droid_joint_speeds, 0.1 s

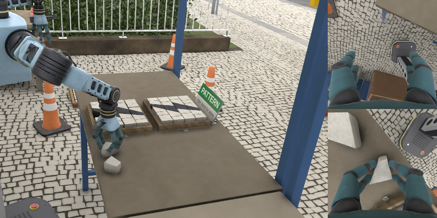R joints 47 105 -82 127 -102 57 89, 279 -422 882, 0 0 -100, -46 89 0, 25, tips 19 -20 131, 19 21 131, -19 31 131, -19 -33 131. L joints 107 95 -93 121 -84 103 -63, 352 404 1090, 0 0 -100, 0 -100 0, 112, tips 19 66 131, 19 -66 131, -19 -66 131, -19 66 131. Torso joints 752. Base. Camera -347 -1484 1646, 58 69 -44, 78 -62 7

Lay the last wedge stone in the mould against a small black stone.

[0.02, 0.03, 0.02, 0.02, 0.04, 0.03, -0.03, 0.96, 0.000, 0.049, -0.022, 0.000, -0.085, -0.043, 0.000, -0.087, -0.034, 0.000, 0.081, -0.034, 0.00, 0.00, 0.00, 0.00, 0.00, 0.00, 0.00, 0.00, 0.000, 0.000, 0.000, 0.000, 0.000, 0.000, 0.000, 0.000, 0.000, 0.000, 0.000, 0.000, 0.000, 0.000, 0.000, 0.00]
